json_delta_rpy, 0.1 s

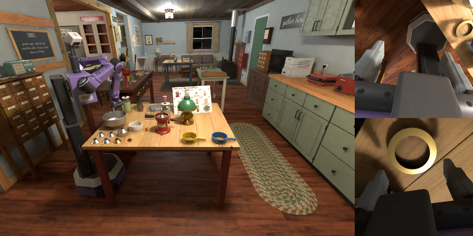R 318 -50 66, 0 0 -100, 97 24 0, 94. L 343 225 361, 0 0 -100, 0 -100 0, 94. Base. Camera -140 -1699 730, 54 72 -43, 79 -61 -2

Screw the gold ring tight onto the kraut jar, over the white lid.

{"right": {"position": {"x": -1.2, "y": 3.3, "z": -8.4}}}
